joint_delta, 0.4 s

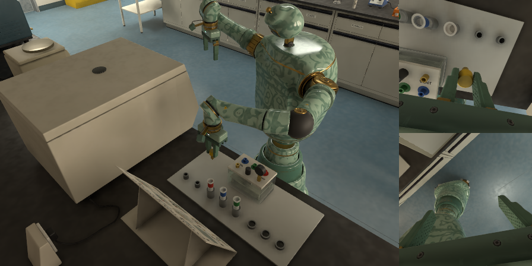R joints 129 58 -79 122 -111 144 -164, 329 -248 361, 0 0 -100, 0 -100 0, 110. L joints 112 41 -103 94 132 -103 108, 521 219 180, 1 0 -100, 42 -91 0, 24. Torso joints 319. Base. Camera 850 1004 990, -26 -72 -64, -93 36 -3

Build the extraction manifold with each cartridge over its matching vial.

R500500499500499500499500 L549653478696503480552489 B500500500
